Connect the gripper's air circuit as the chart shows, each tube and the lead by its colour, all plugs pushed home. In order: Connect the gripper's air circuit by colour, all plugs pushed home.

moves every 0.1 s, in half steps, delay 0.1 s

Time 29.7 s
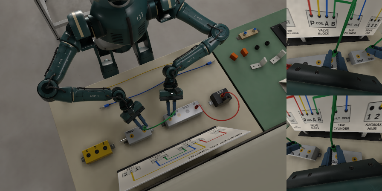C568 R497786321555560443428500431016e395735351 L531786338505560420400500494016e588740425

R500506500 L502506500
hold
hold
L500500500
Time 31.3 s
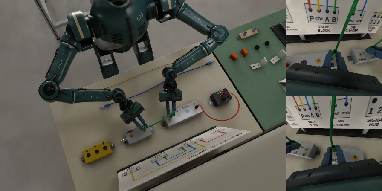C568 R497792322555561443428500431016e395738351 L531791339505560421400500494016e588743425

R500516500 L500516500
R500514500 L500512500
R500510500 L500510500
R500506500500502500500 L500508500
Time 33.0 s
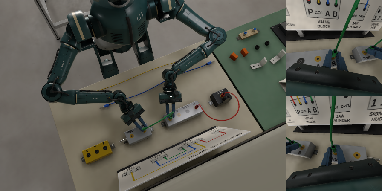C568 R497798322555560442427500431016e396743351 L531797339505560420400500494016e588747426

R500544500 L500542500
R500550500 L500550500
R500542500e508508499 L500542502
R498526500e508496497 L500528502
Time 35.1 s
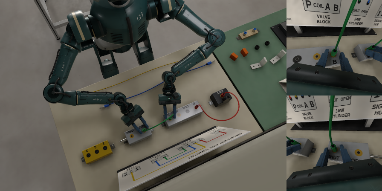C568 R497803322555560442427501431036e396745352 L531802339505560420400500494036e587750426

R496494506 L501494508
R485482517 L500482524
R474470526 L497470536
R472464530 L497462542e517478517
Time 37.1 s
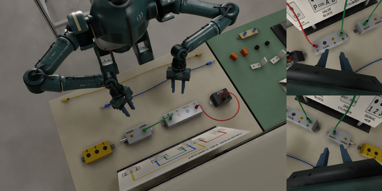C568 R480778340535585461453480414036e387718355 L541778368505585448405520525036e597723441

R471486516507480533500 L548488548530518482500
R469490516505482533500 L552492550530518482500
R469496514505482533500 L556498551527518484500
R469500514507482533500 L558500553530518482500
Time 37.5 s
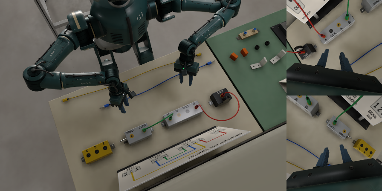C568 R473775343517594469472475407036e390713355 L552775379510594466413525543036e599719449

R467504515507482533500 L556502555530518482500e506492531
R465506517505482533500 L556506557528518482500e505492535
R464508521505482533500 L557510561528518482500
R464510523505482533500 L557512563530518482500
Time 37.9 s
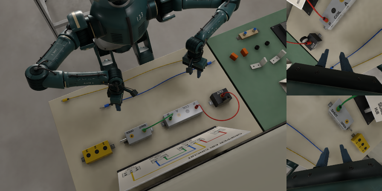C568 R466776347498597475491475404036e393709354 L565776391519597484424525559036e601718457

R462514523507482533500 L557514565530518482500
R460516525507482533500e522490496 L557518565530518482500
R458518527505482533500 L559522569530518482500
R458522527505480533500 L559526571528518482500
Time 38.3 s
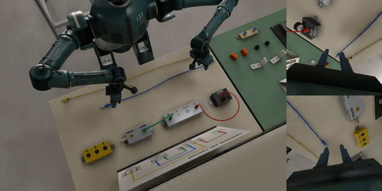C568 R457779352477595479511481402036e398708353 L577780405531595502436519575036e602720465

R458530527507480533500 L559532571528518482500
R460538527508482531500 L555538569530518482500
R462550527506482531500 L551550564530518482500
R466560523506482531500 L546560558528518482500
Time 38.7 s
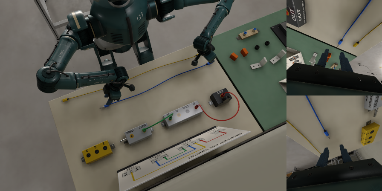C568 R448787359458588479528490405036e404709352 L590787420544588516450510586036e602725475

R477562516504486526500 L531562541521516486500e498512496
R487558509503490518500 L518558524515512489500
R494542504503494510500 L509542509509506493500
R498526502e516510497 L502526502506502496500
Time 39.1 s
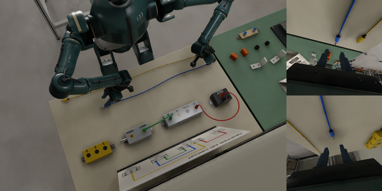C568 R443800362445580476539499408036e414717348 L596800428555580523460501592036e602729476

R500512502500498502500 L500512500
R500504500
hold
hold
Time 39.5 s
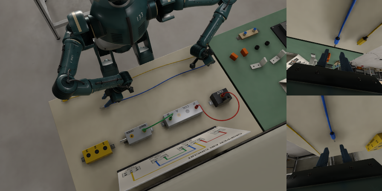C568 R443802362444579476540500408036e417718348 L596803428556579524460500592036e603729473

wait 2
R502498500
hold
L500502500
hold
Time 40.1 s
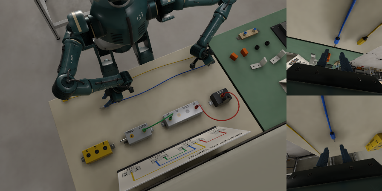C568 R443802362445580476540500408036e417718348 L596802428556580524460500592036e603729473

hold
hold
R500518500 L498518502
R500538500 L496538502500502502500
R502544498 L498544502
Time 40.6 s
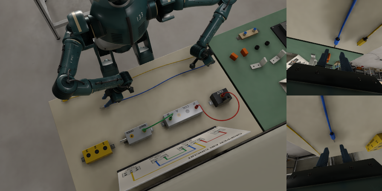C568 R443803362445580476540500408036e417719348 L596804428555580524460500592036e603730472

R502542498 L498542502
R500534500500500498500 L498532502e498518494
R500524500 L500524500
R500516500 L502516500
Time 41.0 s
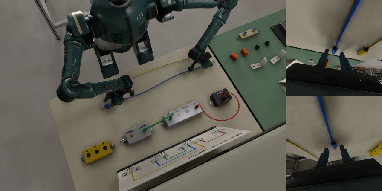C568 R444812362445580476540500408036e420725347 L595813428555580524461499592036e603733470

R500510500 L500510500
L500506500
hold
hold
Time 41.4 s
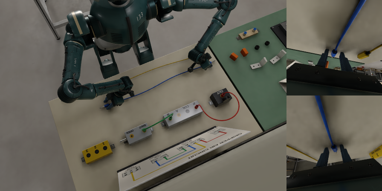C568 R444815361445580476540500408036e420727347 L596815429555580524461500592036e603734469

R502500500500500500464 L498504500498500500464
hold
L500504498
hold
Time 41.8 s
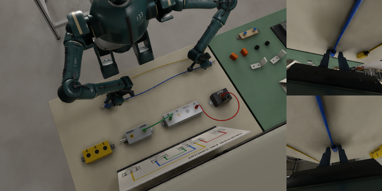C568 R444815362445580476540500408020e421727347 L595815429555580524461499592022e603734469

hold
hold
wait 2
R502486498500502498500 L500488494496498502500
R502470496498504494500 L499472492494496504500
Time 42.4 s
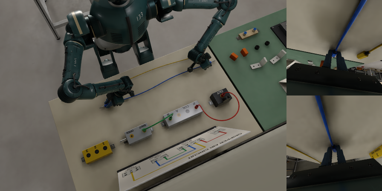C568 R444815362445580476540500408016e421727347 L595815429555580524461499592016e603734469

R504450494499506490500 L493448489489494507500
R507434491497510486500 L489430483485492509500
R511420483496512480500 L484418473483488511500
R516414479496516474500 L479414464479484514500
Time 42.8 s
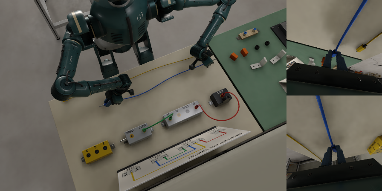C568 R445804360450584477535496406016e413720348 L594805426550584520456505590016e602731475

R518418475494518471500e436448525 L473416456475482516500
R520428474494518471500 L472424452475482516500e498478496
R524436472494518469500 L470434447475482516500e501478488
R525446468494518469500 L466444445473482516500e499476484
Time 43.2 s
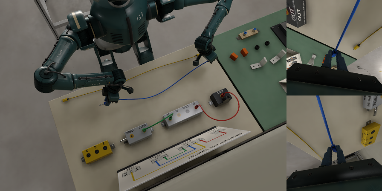C568 R449786355466592479521486403016e399709353 L588787417538592510444515582016e602727478

R525454468492518469500 L464454443473482516500e500480480
R527458468492518469500 L465458441473482516500
R527462466494518469500 L465464439472482518500
R527468466494518469500 L465466437472482518500
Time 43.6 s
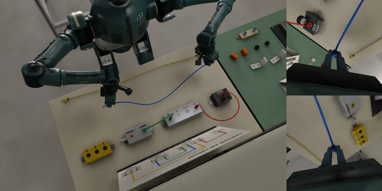C568 R455775348486596477503478403016e389707357 L581776405527596495431522569016e602723473

R529472466494518469500 L463470435473484516500
R529474464492518469500 L461474435473482516500
R529478462492518469500 L459478435473482516500
R529480462494518469500 L457480432473482516500
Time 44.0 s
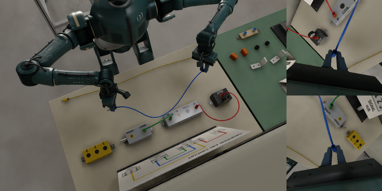C568 R461769341505596474484475405016e384709359 L573769390516596479420525554016e602720467

R531484462494518469500 L457484430472484518500
R531488460493518467500 L456486428470484518500
R533492461493516467500e490510503 L456492426473482516500e493492457
R531494460494516469500 L454494424473482516500
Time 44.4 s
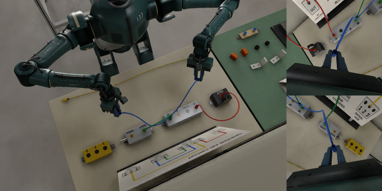C568 R467765332523592467465476409016e381712360 L563765375508592461410524537016e601720459

R531498460494518469500 L454496424471482516500
R533502461493518467500 L456500426471482516500
R533506461492518469500 L455506430473482516500
R529510462494518469500 L457510432472482518500
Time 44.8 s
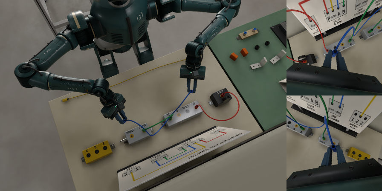C568 R474765323539583459449482416016e380715360 L553764359504583444404518520016e599720447

R525518466494518469500 L463518437473482516500
R522530470493518467500 L468530447473482516500
R514556481492518469500 L479556466473484514500e494546477
R507576493494514473500 L491576483475486512500
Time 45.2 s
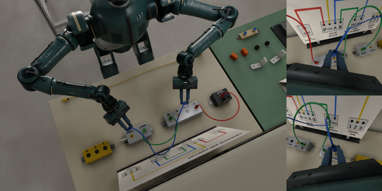C568 R480769315550570449434492425016e380721358 L544769345503571429400508503016e596726437

R502576498495510482500 L498576496483490509500
R500564502497506490500e500538500 L502564502492494505500e500534502
R498542502 L502544502e500530504
R498528500500502498500 L500528502498498500500e502524504
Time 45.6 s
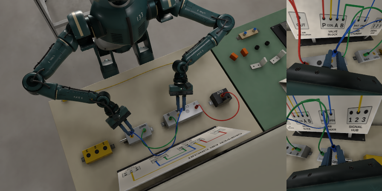C568 R481784314555561442428499431016e379732358 L543784343504561421400500495016e595736436

R500516500 L502516500e502510502
L502504500500500500500e500506502
R500500500 L500502500e500500500
hold
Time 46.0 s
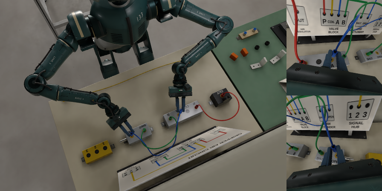C568 R481788314555560442427500431016e380735358 L543788343505560420400500494016e595740436

hold
hold
R498508504 L500508502
R496518506 L500518502
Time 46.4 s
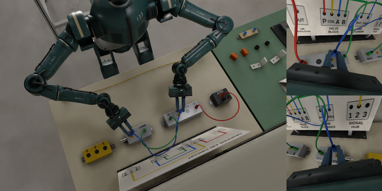C568 R481788314555560442427500431016e380735358 L543788343505560421400500494016e595739436

R496524504 L500522502
R500522500 L500522500
R502518500 L500520500
R500516500 L500516500
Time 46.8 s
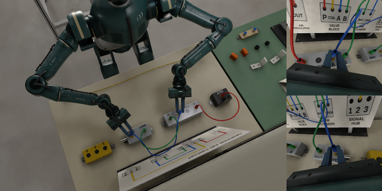C568 R480793315555560442427500431016e380737358 L543793344505560421400500494016e595742436

R500514500 L500514500
R500512500 L500510500
L500506500
hold
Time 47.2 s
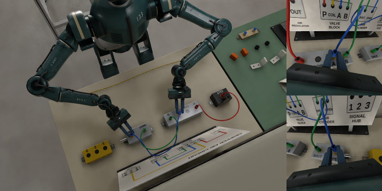C568 R480796315555560442427500431016e380739358 L543795344505560420400500494016e594744436

hold
hold
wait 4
R498512498 L500514500
R498526498 L500528500
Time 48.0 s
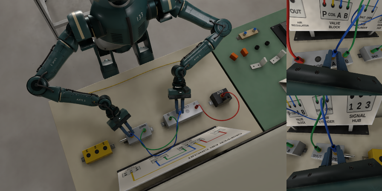C568 R480796315555560442427500431016e380739358 L543796344505560420400500494016e594744436

R500534498500500500500 L500534500
R498544500e508512497 L500540500
R500544498e510516497 L500544500
R498550498e510516497 L500550500
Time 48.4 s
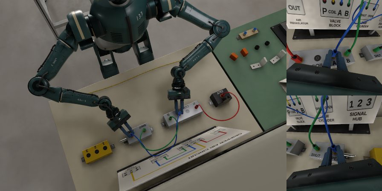C568 R480800315556558441428500431016e381741358 L543800344505559419400500494016e594747436

R498550500 L500538500
R500532498 L500530502
R498516498 L500520502
R498506498 L500510502
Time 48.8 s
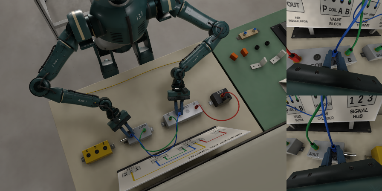C568 R480802315556558441428500431016e381743358 L543801343505557418400500494016e593749437

R498504498 L500506502
hold
hold
R498504498502500502520 L500506502504500500520
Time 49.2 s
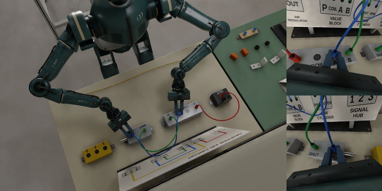C568 R480802315556560442428500431016e381742358 L543801343505559420400500494016e594748437

hold
hold
R502500502
hold
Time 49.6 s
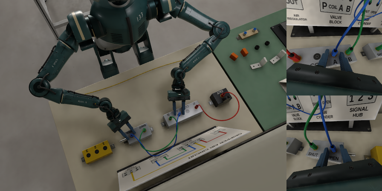C568 R480803315555560443428500431036e381742358 L543802344505560420400500494036e594748436

hold
R493494507 L499494508
R485482517 L498482522
R476470524 L497470536e512484521
